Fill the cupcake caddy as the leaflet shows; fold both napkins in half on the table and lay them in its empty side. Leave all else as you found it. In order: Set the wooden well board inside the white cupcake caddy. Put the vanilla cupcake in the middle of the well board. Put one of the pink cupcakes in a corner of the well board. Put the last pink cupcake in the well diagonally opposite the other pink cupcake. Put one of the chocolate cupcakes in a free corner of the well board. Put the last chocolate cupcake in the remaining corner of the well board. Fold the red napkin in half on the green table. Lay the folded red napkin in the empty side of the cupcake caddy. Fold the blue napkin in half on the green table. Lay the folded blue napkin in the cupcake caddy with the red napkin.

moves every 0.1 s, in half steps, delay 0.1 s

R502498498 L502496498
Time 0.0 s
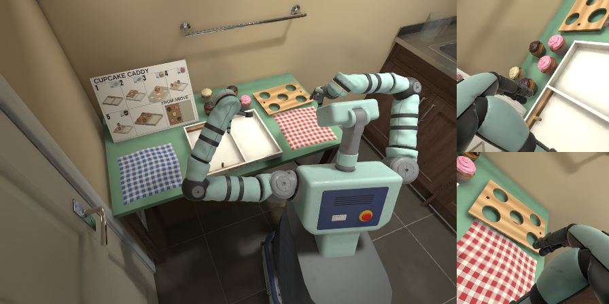C552 R596677454500600500491500600080t513490603i518589604m503590605e671646442 L503676426500600499508499400081t513510603i518411604m503410605e478679353

L502498498
R502498498
R502498498e502498504 Le498490496
R502498498e502494504 Le499484490
Re502492502 Le499478486
R502502498e502492504 L502500498e499478486
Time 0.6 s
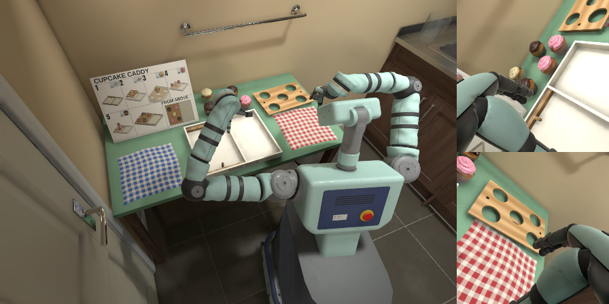C552 R596677453500600500491500600080t513490603i518589604m503590605e671645442 L503677426500600499508499400081t513510603i518411604m503410605e478676350

Re502488502 Le500474484
R502500500e502486502 Le500470482
Re502486500 Le500466480
Re502482500 Le500460478
Re502482500 Le500458480
